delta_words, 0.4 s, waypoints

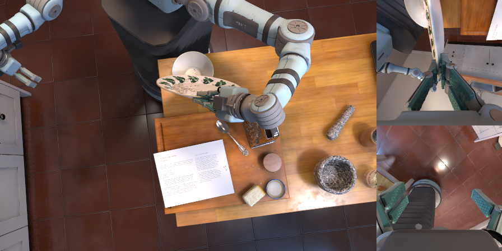R -603 1098 327, 0 100 0, -79 0 61, 120. L 37 843 178, -58 76 30, -10 29 -95, 5. Camera 2083, 0 99 12, 100 0 0

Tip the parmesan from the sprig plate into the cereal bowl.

R right 0 tipaway 0 L left 4 up 12 away 28 tipnear 6 cw 3 tipright 1 close 5
